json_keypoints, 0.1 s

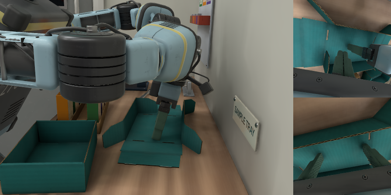R 492 -65 855, -24 1 -97, -5 -100 0, 95. L 497 43 907, -2 -42 -91, -7 -90 42, 0. Base. Camera 500 -756 1124, -5 96 -27, 100 6 2
{"right": {"points": [520.4, -66.9, 972.0, 494.9, -8.0, 855.4, 489.2, -123.0, 855.4]}, "left": {"points": [499.5, 94.0, 1015.7, 496.8, 34.1, 911.3, 498.1, 52.1, 902.8]}, "base": [0.0, 0.0, 0.000]}

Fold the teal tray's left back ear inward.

{"right": {"points": [521.1, -66.7, 949.8, 494.9, -7.8, 833.3, 489.3, -123.0, 833.4]}, "left": {"points": [520.9, 105.1, 1033.3, 524.6, 42.7, 930.1, 526.4, 65.3, 919.5]}, "base": [0.1, 0.0, 0.000]}
